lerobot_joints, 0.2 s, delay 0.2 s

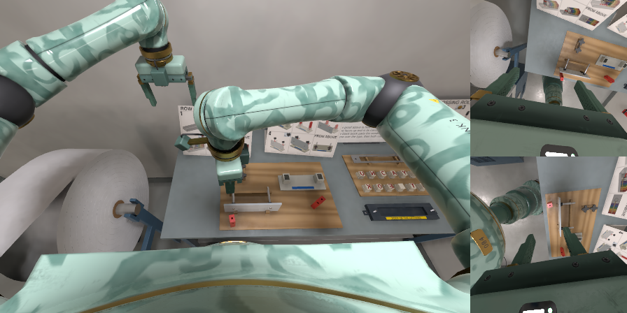R joints 80 12 -89 116 119 -114 44, 288 8 1360, -1 0 -100, 99 12 -1, 56. L joints 85 27 -77 78 126 -124 92, 517 167 1423, -1 1 -100, -1 -100 -1, 110. Torso joints 727. Base. Camera 82 -2 1754, 57 -2 -82, -3 -100 0
{"right_j1.pos": 80.4, "right_j2.pos": 12.1, "right_j3.pos": -89.0, "right_j4.pos": 115.5, "right_j5.pos": 119.2, "right_j6.pos": -113.9, "right_j7.pos": 43.9, "right_grip.pos": 51, "left_j1.pos": 84.6, "left_j2.pos": 27.4, "left_j3.pos": -77.0, "left_j4.pos": 77.7, "left_j5.pos": 126.3, "left_j6.pos": -124.4, "left_j7.pos": 92.3, "left_grip.pos": 100, "t1.pos": 727.1, "forward.pos": 0.0, "left.pos": 0.0, "turn_left.pos": 0.0}

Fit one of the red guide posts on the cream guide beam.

{"right_j1.pos": 83.7, "right_j2.pos": 12.0, "right_j3.pos": -92.1, "right_j4.pos": 115.6, "right_j5.pos": 118.4, "right_j6.pos": -108.7, "right_j7.pos": 41.8, "right_grip.pos": 51, "left_j1.pos": 86.3, "left_j2.pos": 27.9, "left_j3.pos": -79.8, "left_j4.pos": 77.8, "left_j5.pos": 126.6, "left_j6.pos": -121.5, "left_j7.pos": 90.8, "left_grip.pos": 100, "t1.pos": 688.5, "forward.pos": 0.0, "left.pos": 0.0, "turn_left.pos": 0.0}
